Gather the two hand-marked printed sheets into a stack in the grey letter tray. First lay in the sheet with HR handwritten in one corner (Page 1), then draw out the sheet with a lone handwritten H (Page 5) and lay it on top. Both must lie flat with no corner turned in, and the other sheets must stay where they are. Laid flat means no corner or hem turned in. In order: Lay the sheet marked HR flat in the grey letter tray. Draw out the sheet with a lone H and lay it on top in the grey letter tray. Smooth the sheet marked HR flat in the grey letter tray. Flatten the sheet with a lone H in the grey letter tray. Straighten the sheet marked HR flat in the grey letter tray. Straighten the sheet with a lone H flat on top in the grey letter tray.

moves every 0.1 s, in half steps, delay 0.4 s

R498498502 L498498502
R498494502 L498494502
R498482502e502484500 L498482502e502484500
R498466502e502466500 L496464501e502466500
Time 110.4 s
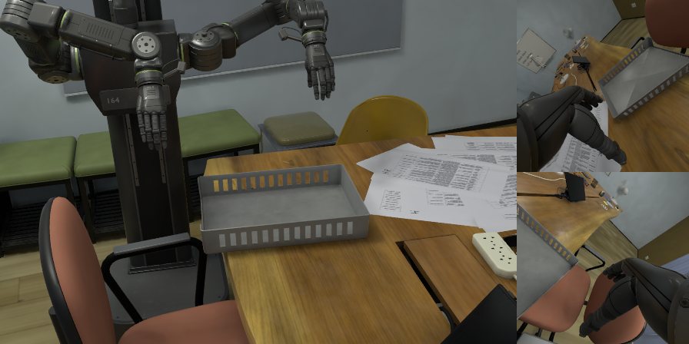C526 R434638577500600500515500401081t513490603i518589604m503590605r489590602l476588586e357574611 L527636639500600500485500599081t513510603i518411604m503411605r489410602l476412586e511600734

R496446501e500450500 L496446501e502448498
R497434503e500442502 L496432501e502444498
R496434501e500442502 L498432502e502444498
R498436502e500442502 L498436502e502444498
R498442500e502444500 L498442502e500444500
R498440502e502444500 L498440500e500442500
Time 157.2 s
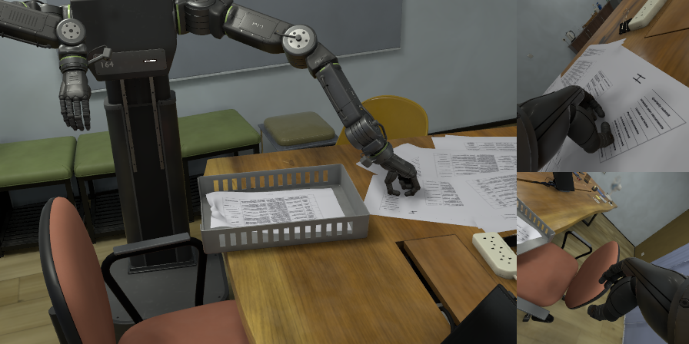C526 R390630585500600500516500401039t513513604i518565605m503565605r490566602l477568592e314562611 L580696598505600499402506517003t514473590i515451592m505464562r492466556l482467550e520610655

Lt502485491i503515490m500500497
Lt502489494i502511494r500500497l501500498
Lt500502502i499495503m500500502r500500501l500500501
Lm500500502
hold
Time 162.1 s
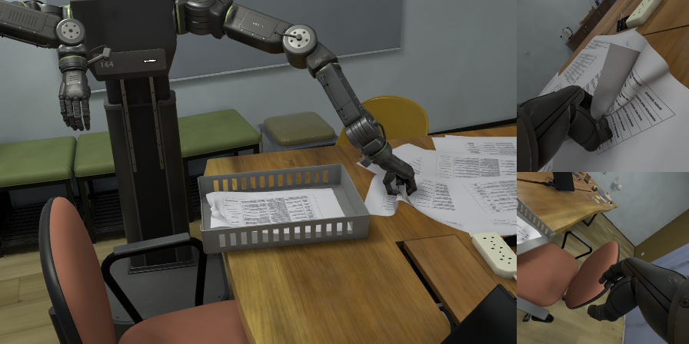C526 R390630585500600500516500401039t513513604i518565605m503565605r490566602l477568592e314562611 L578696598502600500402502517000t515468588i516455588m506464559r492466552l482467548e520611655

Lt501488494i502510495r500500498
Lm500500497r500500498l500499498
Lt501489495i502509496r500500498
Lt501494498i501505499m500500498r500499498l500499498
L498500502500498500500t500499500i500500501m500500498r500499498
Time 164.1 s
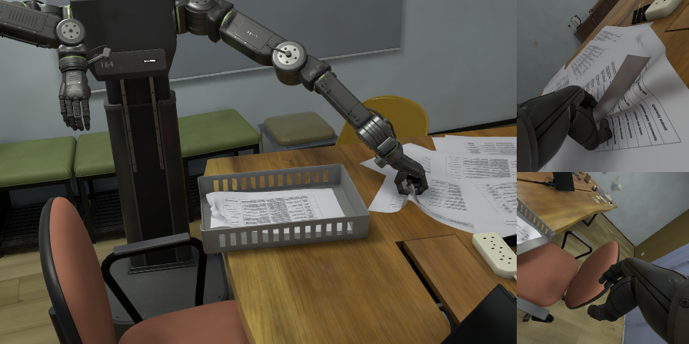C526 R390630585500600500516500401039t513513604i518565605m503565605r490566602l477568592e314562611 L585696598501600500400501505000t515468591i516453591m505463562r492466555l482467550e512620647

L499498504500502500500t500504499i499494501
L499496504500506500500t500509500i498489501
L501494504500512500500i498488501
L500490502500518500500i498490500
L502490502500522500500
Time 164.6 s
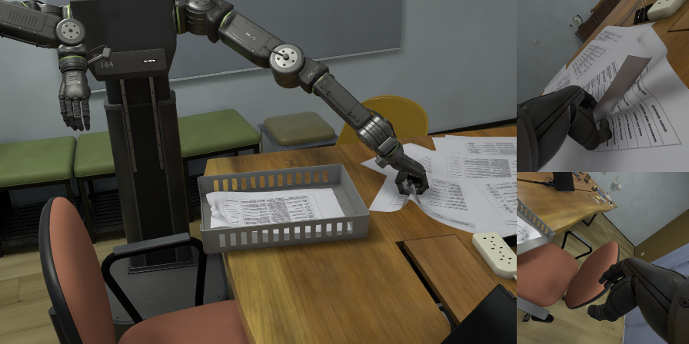C526 R390630585500600500516500401039t513513604i518565605m503565605r490566602l477568592e314562611 L586696598502600500400502504000t514468591i515453591m505463562r492466555l482467550e511621646

L500490502500524500500i499498500
L498492502500524500500i500504500
L498492502500520500500t500499500i501506500
L496494501498516500500t500499500
L498496502498510500500
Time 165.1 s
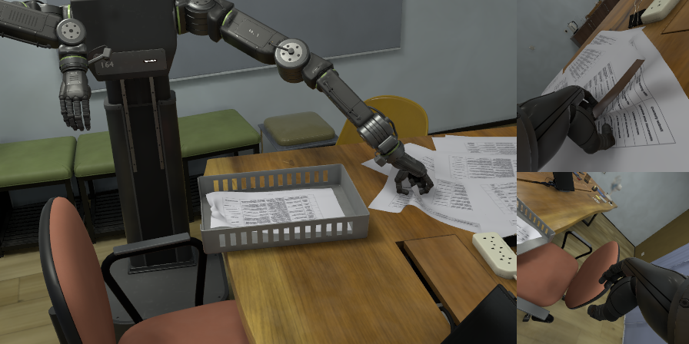C526 R390630585500600500516500401039t513513604i518565605m503565605r490566602l477568592e314562611 L586695598502600500401502512013t514477591i514439592m505463562r492466555l482467550e514618650

hold
L497498503500504500500
L497496503
hold
L497496503500500500500
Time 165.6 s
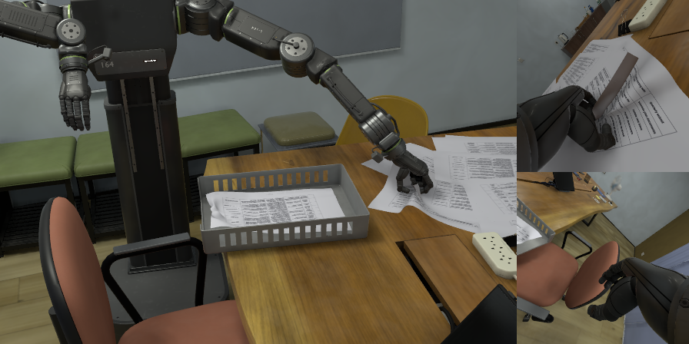C526 R390630585500600500516500401039t513513604i518565605m503565605r490566602l477568592e314562611 L587695598502600500403502525010t514476591i515444592m505463562r492466555l482467550e517616653

hold
hold
hold
hold
L500490502501500504500t500499500i500504500
L502484500502500508500t500498500i500505500
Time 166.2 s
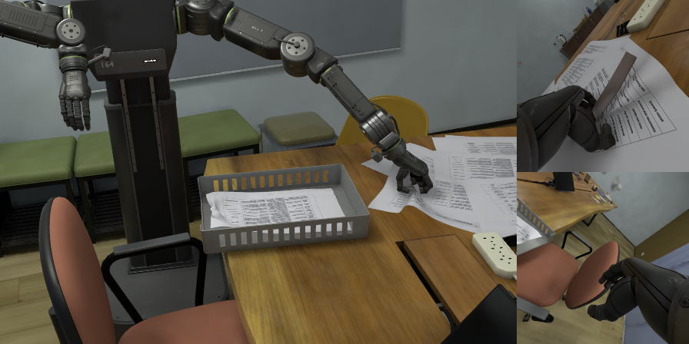C526 R390630585500600500516500401039t513513604i518565605m503565605r490566602l477568592e314562611 L587695598502600500404502526010t514476591i515445592m505463562r492466555l482467550e517615654

L506480499502500508500t500497500i500505500
L504484499502500508500t500497500i501505500
L503490503t500497500
Le473524471
L501496506t500497500e469524472
L499496504t500497500e467526470
Lt500500499i500502499
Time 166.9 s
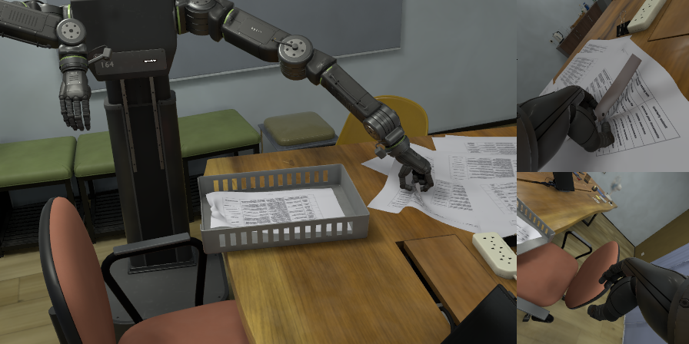C526 R390630585500600500516500401039t513513604i518565605m503565605r490566602l477568592e314562611 L588692598498600501404498526004t515473591i515450592m505463562r492466555l482467550e515617651

L497494503t501496497i501507497m500500499r500500499l500500499
Lt501492495i502510495m500500497r500500497l500500498
Ll501500498
Lt501494498i500505498m500500497r500500498l501500498
Lt500496499i498503499m500500497r500500498l501500498
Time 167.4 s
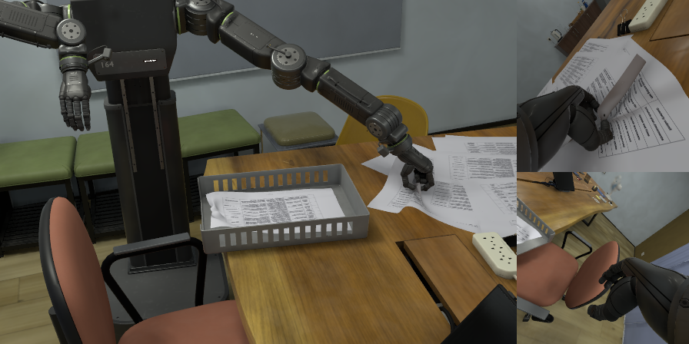C526 R390630585500600500516500401039t513513604i518565605m503565605r490566602l477568592e314562611 L588692598496600501404496526000t515470591i516453592m505463562r492466555l482467550e510621646

Lt500497499r500500498l500500498
Lt500498499i499503499m500500497r500500498l500500498
Lt500499500i499502500r499499498l500499499
Lm500499500r499499499
Lm500500502r500499501l500499501
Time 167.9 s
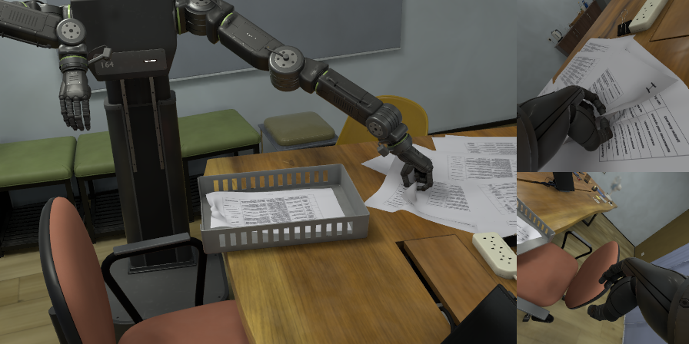C526 R390630585500600500516500401039t513513604i518565605m503565605r490566602l477568592e314562611 L588692598497600501404496526000t515468589i518457591m505463558r492466552l483467547e509622645

Li500501499m500500503r500500502
Lr500500502l500500502
L495492495500500498500t500499500m500500502r500500502e527476521
L486492501i500501500m500500503l500501502
L473494510r500500502
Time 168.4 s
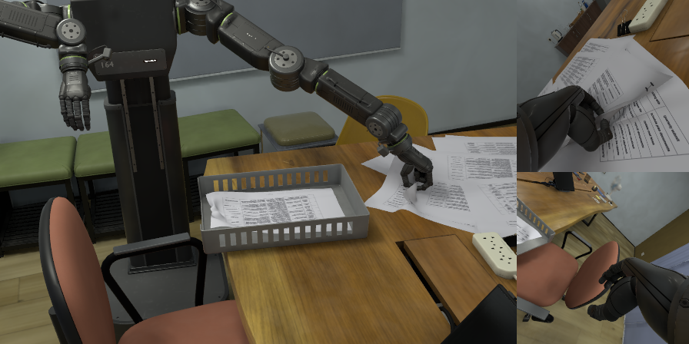C526 R390630585500600500516500401039t513513604i518565605m503565605r490566602l477568592e314562611 L588692598497600501404496526000t515469590i516457592m505463556r492466550l482466545e509622645

L458498521500500498500
L446498524
L436498524500500498500
L431496523m500500502
L429496523l500500501
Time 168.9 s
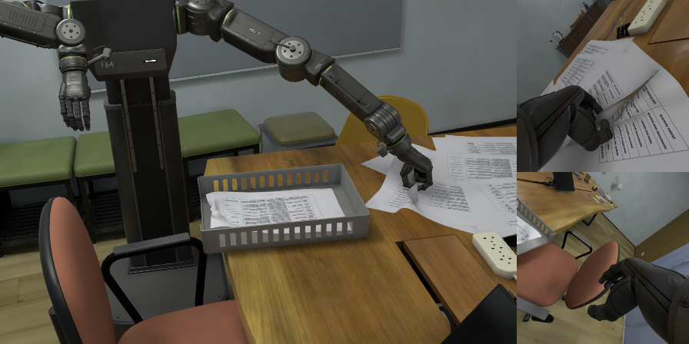C526 R390630585500600500516500401039t513513604i518565605m503565605r490566602l477568592e314562611 L587691597498600501404498526000t515469591i516456592m506464559r492466553l482467548e516615651

L427496522498500500500
L427496522
L429496521
L435496520500500498500
L445496518
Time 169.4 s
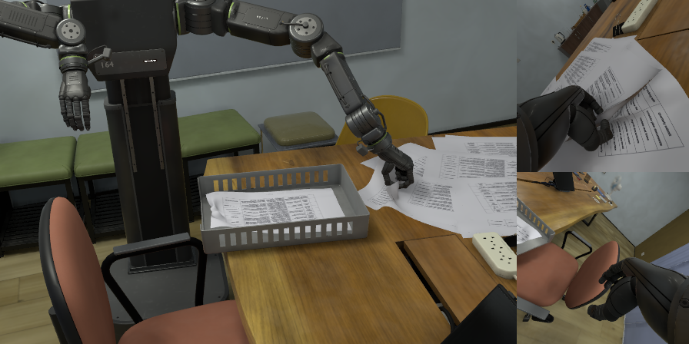C526 R390630585500600500516500401039t513513604i518565605m503565605r490566602l477568592e314562611 L577691601499600501403499526000t515469591i516456592m506464560r492466554l482467549e524605663

L462496512
hold
hold
hold
hold
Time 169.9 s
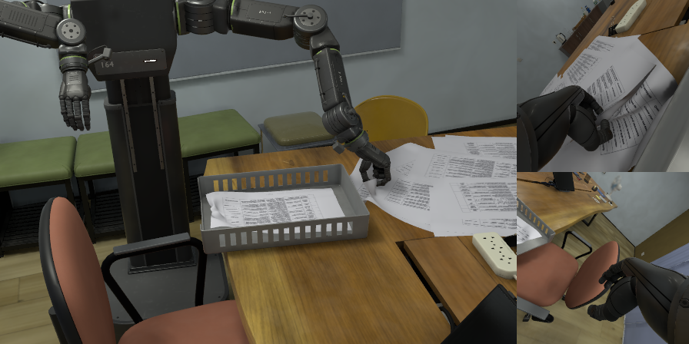C526 R390630585500600500516500401039t513513604i518565605m503565605r490566602l477568592e314562611 L563691605501600500403501526000t515469591i516456592m506464561r492466554l482467549e527602671

L496482501500500502500
L495464503
L491448504501500504500
L485442505
L475442507501500504500
L463444510501500504500
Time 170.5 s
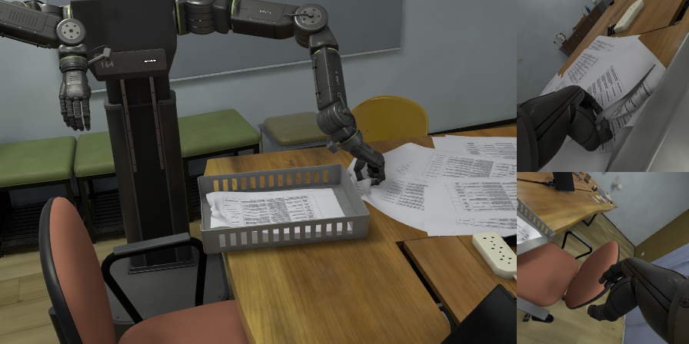C526 R390630585500600500516500401039t513513604i518565605m503565605r490566602l477568592e314562611 L560691606500600500403500526000t515469591i516456592m506464561r492466554l482467549e527601672

L448456515501500504500
L435470520501500504500
L425484522501500504500
L421492523
L429496521
